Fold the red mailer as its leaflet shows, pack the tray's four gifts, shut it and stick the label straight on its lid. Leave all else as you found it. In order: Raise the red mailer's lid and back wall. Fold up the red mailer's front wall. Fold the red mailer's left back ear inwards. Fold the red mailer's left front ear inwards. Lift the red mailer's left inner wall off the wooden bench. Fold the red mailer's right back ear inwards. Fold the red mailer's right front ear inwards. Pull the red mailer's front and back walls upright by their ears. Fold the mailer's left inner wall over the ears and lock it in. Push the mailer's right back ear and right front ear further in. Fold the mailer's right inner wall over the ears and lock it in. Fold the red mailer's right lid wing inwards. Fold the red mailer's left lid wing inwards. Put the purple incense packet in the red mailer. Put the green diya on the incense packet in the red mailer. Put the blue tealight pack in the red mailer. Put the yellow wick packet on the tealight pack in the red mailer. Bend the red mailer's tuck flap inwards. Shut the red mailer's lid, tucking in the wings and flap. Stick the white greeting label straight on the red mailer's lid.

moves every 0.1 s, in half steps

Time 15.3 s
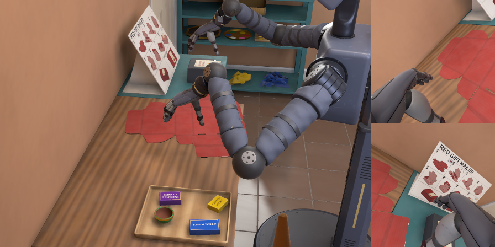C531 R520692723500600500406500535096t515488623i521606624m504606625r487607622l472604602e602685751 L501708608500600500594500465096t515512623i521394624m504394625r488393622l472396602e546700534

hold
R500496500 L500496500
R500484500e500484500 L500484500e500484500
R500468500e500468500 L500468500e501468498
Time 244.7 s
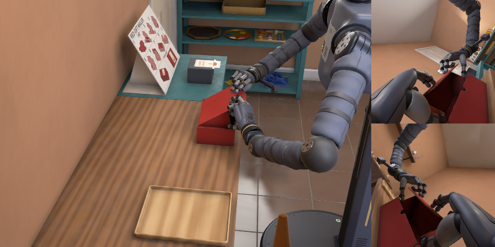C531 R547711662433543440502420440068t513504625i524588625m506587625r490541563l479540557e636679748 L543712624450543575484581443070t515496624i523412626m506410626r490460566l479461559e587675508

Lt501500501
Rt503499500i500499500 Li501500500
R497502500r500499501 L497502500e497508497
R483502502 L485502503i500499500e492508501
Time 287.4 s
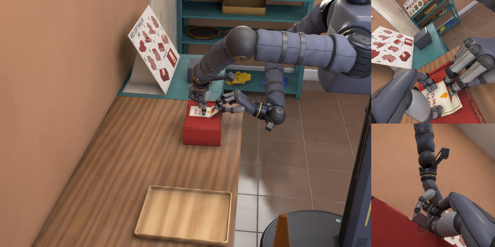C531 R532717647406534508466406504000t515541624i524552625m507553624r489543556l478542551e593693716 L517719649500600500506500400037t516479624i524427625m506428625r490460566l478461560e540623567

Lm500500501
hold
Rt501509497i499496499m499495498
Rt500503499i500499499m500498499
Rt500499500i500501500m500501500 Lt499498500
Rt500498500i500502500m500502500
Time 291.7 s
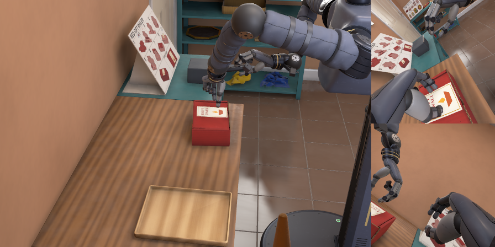C531 R555700693416553489447415493022t515528624i524566625m506566626r490540566l479540559e636651761 L531710647500600500506500400037t515479625i524427625m506427626r490460566l478461560e543607568

hold
L497500500
R500500500 L499496492502498501500
L499486450512484504500
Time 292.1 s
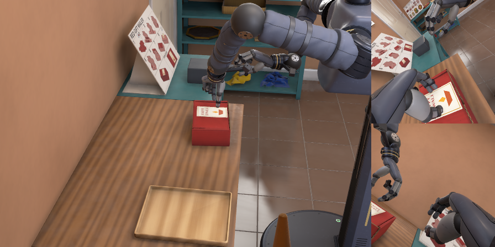C531 R554700693416553489447415493022t515528624i524566625m506566626r490540566l479540559e636651761 L530709646500600502508502400037t515479625i524427625m506427626r490460566l478461560e543607567

L498476406523470506500
L499470389529466505500
L499472389531466507500e543518345
L500474392528464510500e561544331
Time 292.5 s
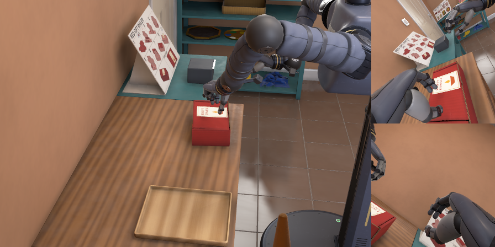C531 R554700693416553489447415493022t515528624i524566625m506566626r490540566l479540559e636651761 L529703623491597523533525409037t515479625i524427625m506427626r490460566l478461560e550605539

L503476394525462510500e583562330
L511482401524462512500
L517486406524462514500e614584368
L517488409523462516500e635596380
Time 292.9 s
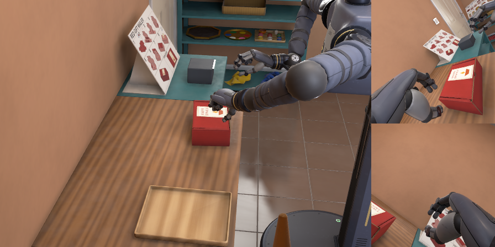C531 R554700693416553489447415493022t515528624i524566625m506566626r490540566l479540559e636651761 L531699602473589536553545428037t515479625i524427625m506427626r490460566l478461560e571621505

L516488413522464515500e640592410
Re503502500 L510494443512476510500e596554451
L502498478e535518485
hold
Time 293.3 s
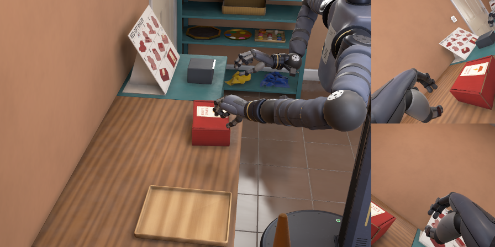C531 R555700693416553489447415493022t515528624i524566625m506566626r490540566l479540559e636651761 L532697591462585537560553440037t515479625i524427625m506427626r490460566l478461560e591634492

hold
hold
hold
R501498498 L503498500
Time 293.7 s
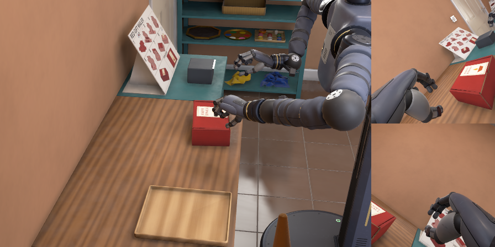C531 R555700693416553489447415493022t515528624i524566625m506566626r490540566l479540559e636651761 L532697592462585537560553440037t515479625i524427625m506427626r490460566l478461560e591634492

R501498498 L503498500
hold
hold
R492506462500502487500t500493500i500506500m500506499
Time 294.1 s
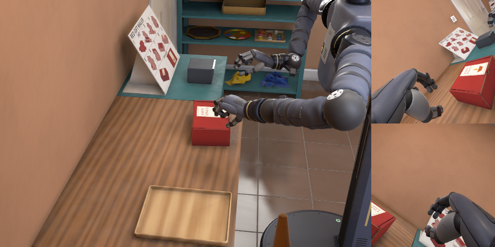C531 R554700692417554490446416493022t515528624i524566625m506566626r490540566l479540559e636651761 L532697592462585537560553440037t515479625i524427625m506427626r490460566l478461560e592634492

R482514427503504474500t500486500i500514500m500514499e443544485
R479516411504506470500m500513500e420558474
R479516411504506467500e415562462
R481516412504504467500e411562451
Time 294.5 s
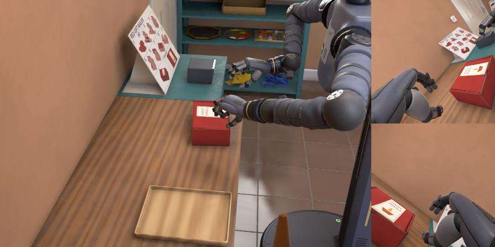C531 R550704673431573494428431494049t515515624i524579625m506579625r490540566l479540559e620663755 L532697592462585537560553440037t515479625i524427625m506427626r490460566l478461560e592634492

R482518414502504468500e406558442
R482522417502504468500e407554430
R481528418504504470500e414548425
R482540424503502471500
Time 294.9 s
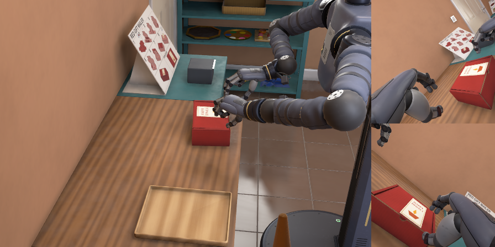C531 R547711654450586497414450495050t515515624i524579625m506579625r490540566l479540559e600675740 L532697592462585537560553440037t515479625i524427625m506427626r490460566l478461560e592634492

R486548435502500476500
R493546464501500486500 L502500501
R499538489
R500530500
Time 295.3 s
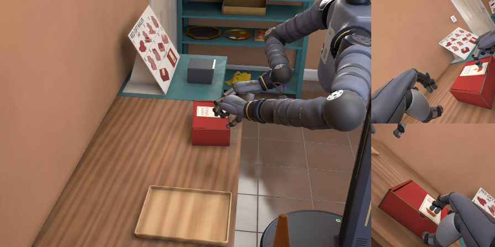C531 R545720647458591498409458495050t515514624i524579625m506580625r490540566l479540559e595682731 L532697592462585537560553440037t515479625i524427625m506427626r490460566l478461560e592634492

R502524501e503502500
R502522501
R500520500
R500514500
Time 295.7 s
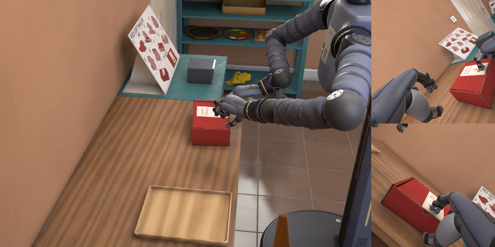C531 R545724648457590498410457495050t515514624i524579625m506580625r490540566l479540559e595683731 L533697592462585537560553440037t515479625i524427625m506427626r490460566l478461560e592634492

R499512502
R499512502
Rm501499501
hold
Rm501498501
hold
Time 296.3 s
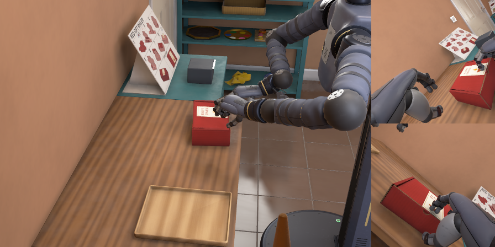C531 R545724648456590498410456495050t515514624i524579625m506580625r490540566l479540559e596683731 L533697592462585537560553440037t515479625i524427625m506427626r490460566l478461560e592634492

Rm500498502
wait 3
L494502501
hold
Rm501498501
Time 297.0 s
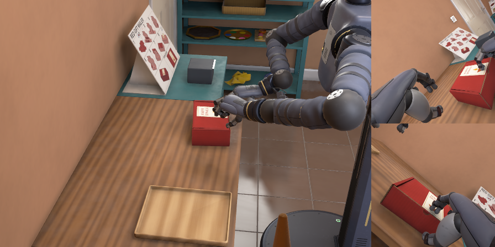C531 R545724648456590498410456495050t515514624i524579625m506580625r490540566l479540559e596683731 L532697592462585537560553440037t515479625i524427625m506427626r490460566l478461560e591634492

hold
hold
R499502502
R500490500
R497478500m500497501
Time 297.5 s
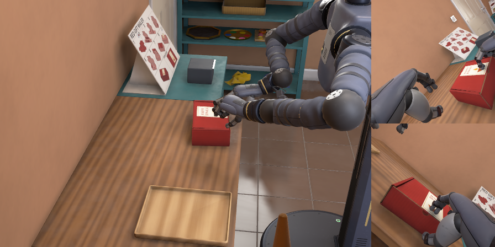C531 R545722648457590498410457495049t515514624i524579625m507578626r490540566l479540559e595683731 L532697592462585537560553440037t515479625i524427625m506427626r490460566l478461560e591634492

R500464503m500499500
R507444513499500504500m499501499e495478516
R513428528500500510500e503468531
R514442553499496514500e532458559
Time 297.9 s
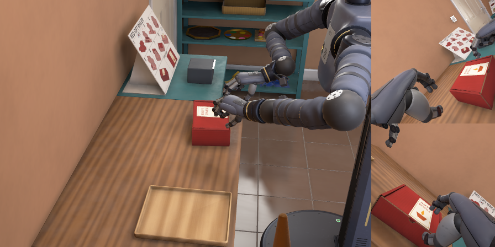C531 R547709652453588497412453495050t515514624i524579625m506579625r490540566l479540559e595678735 L532697592462585538560553440037t515479625i524427625m506427626r490460566l478461560e591634492

R515462574497494516500m500501500e563446581
R518474586497492516500e586436587
R518476589497492516500e600428580
R518478589497492516500e608422569
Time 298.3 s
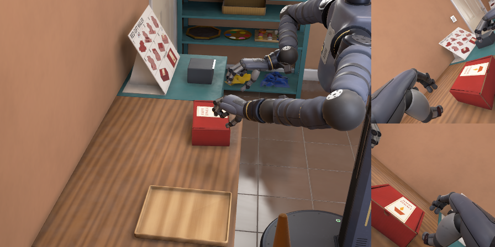C531 R550703671443582493419442491050t515514624i524579625m506579625r490540566l479540559e613664753 L532697592462585537560553440037t515479625i524427625m506427626r490460566l478461560e591634492

R517480588497492516500e611418556
R514478588497492516500e610414542
R515480584499492514500
R511490550500496510500
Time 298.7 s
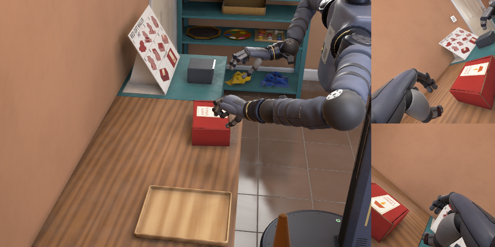C531 R554698689435575489426434487050t515514624i524579625m506579625r490540566l479540559e636646762 L532697592462585537560553440037t515479625i524427625m506427626r490460566l478461560e591634492

R503498515
R497500500500500500500
R497500500
hold
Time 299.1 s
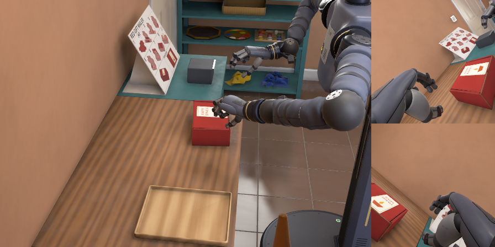C531 R553698689434574488427433487050t515514624i524579625m506579625r490540566l479540559e639644762 L532697592462585537560553440037t515479625i524427625m506427626r490460566l478461560e591634492

hold
hold
hold
hold
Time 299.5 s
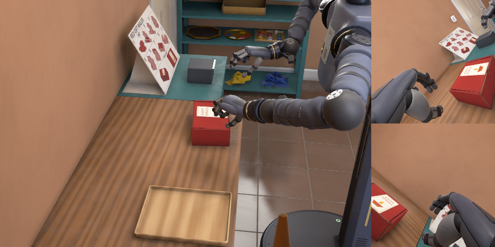C531 R554698689434574488427433487050t515514624i524579625m506579625r490540566l479540559e639644762 L532697592462585537560553440037t515479625i524427625m506427626r490460566l478461560e591634492

hold
hold
hold
hold
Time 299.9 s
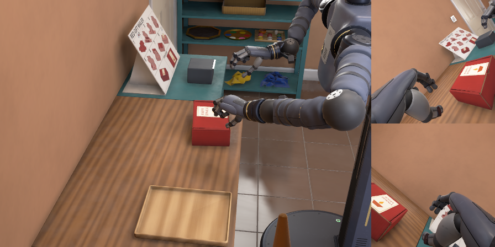C531 R554698689434574488427433487050t515514624i524579625m506579625r490540566l479540559e639644762 L532697592462585537560553440037t515479625i524427625m506427626r490460566l478461560e591634492

hold
hold
hold
hold
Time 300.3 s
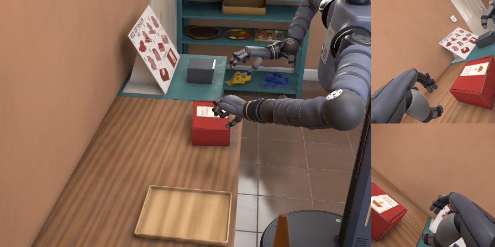C531 R554698689434574488427433487050t515514624i524579625m506579625r490540566l479540559e639644762 L532697592462585537560553440037t515479625i524427625m506427626r490460566l478461560e591634492

done
